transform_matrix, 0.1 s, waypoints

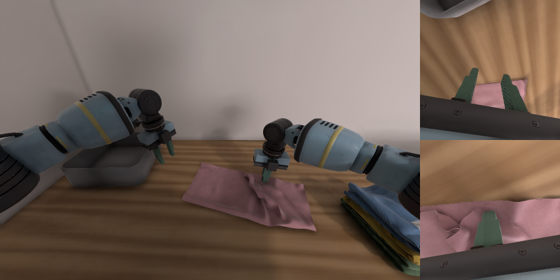R 650 -215 775, 0 1 -100, -19 -98 -1, 0. L 669 161 868, 6 -13 -99, 82 -56 12, 40. Base. Head 0 30. Camera 249 0 1180, 87 0 -50, 0 -100 0
right matrix: 0.982 -0.189 0.004 0.650 -0.189 -0.982 0.007 -0.215 0.003 -0.008 -1.000 0.775; gripper: 0.000
left matrix: 0.575 0.816 0.063 0.669 0.816 -0.564 -0.128 0.161 -0.069 0.124 -0.990 0.868; gripper: 0.040
base: 0.000 0.000 0.000
head: 0.000 0.523

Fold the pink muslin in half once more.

right matrix: 0.981 -0.196 0.004 0.656 -0.196 -0.981 0.007 -0.221 0.003 -0.008 -1.000 0.773
left matrix: 0.568 0.821 0.058 0.669 0.820 -0.559 -0.123 0.160 -0.069 0.117 -0.991 0.868
head: 0.002 0.517
